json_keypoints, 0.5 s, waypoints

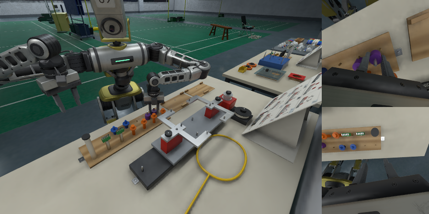R 329 -268 242, 0 0 -100, 42 -91 0, 46. L 253 109 29, 0 0 -100, 34 94 0, 31. Base. Camera 879 -180 559, -72 38 -58, 47 88 1
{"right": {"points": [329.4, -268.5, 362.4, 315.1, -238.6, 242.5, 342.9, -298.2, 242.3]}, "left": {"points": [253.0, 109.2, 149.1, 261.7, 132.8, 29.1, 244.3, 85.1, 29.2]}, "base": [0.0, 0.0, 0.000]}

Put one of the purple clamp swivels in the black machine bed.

{"right": {"points": [329.5, -268.2, 362.2, 315.1, -238.4, 242.2, 342.9, -298.0, 242.1]}, "left": {"points": [253.5, 110.1, 170.3, 256.8, 119.4, 50.3, 250.0, 100.3, 50.3]}, "base": [-0.1, 0.0, 0.000]}
